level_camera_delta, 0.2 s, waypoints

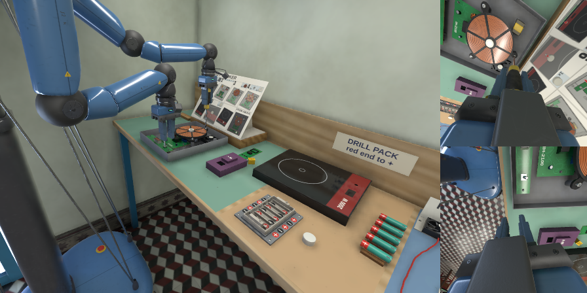R -179 324 746, 0 100 0, 65 0 76, 24. L -48 252 1042, 0 100 0, 51 0 86, 30. Base. Camera 1295, 3 43 90, 100 -7 0

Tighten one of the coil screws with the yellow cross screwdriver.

R500500500 L500504500500490500470
